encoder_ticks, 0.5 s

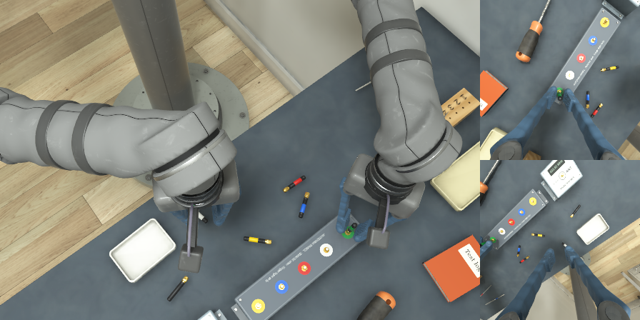R joints 71 20 -60 76 118 -137 119, 620 -129 156, 0 0 -100, -34 -94 0, 22. L joints 71 5 -57 37 91 -99 -1, 733 82 70, 11 -18 -98, -84 -54 1, 14. Camera 801 -167 821, -33 18 -93, 48 88 0
2860,2281,1371,2909,3390,489,3399,22,2861,2109,1400,2474,3087,924,2034,14

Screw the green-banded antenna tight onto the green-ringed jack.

2860,2281,1371,2910,3390,489,3399,22,2904,2025,1370,2348,3031,891,2511,14
